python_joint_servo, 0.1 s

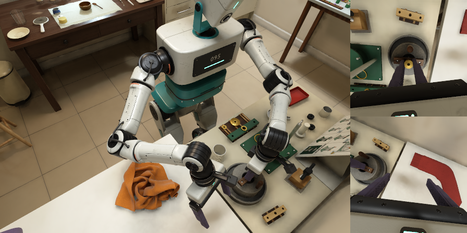R joints 60 46 -37 97 -115 99 15, 567 -287 178, 36 14 -92, 32 -95 -2, 118. L joints 82 -12 -71 47 -110 99 72, 531 -76 110, 0 0 -100, 28 -96 0, 25. Torso joints 303. Base. Camera 665 -513 923, -51 33 -79, 53 85 1
right.servo_j([1.040, 0.811, -0.638, 1.690, -2.007, 1.723, 0.260])
right.gripper.move(0.118)
left.servo_j([1.425, -0.206, -1.247, 0.814, -1.921, 1.722, 1.248])
left.gripper.move(0.025)
torso.move(0.303)
base.move(0.000, 0.000, 0.000)

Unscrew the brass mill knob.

left.servo_j([1.414, -0.210, -1.223, 0.813, -1.948, 1.733, 1.724])
left.gripper.move(0.000)
